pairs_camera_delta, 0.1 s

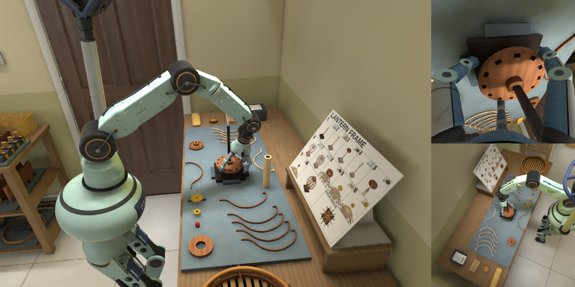R 86 99 1331, -24 75 61, -86 -45 22, 123, tips 0 -56 149, 69 32 148, -68 33 148. Base. Camera 851, -5 -85 -52

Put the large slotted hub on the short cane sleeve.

position x=+1 y=+2 z=+1 rotation rx=+0.1 ry=+0.0 rz=-0.1 grip=-15 thumb thumb_x=+0 thumb_y=-1 thumb_z=+0 index index_x=-20 index_y=-4 index_z=+4 middle middle_x=+19 middle_y=-5 middle_z=+4 | base forward=+0 left=+0 turn_left=+0.0
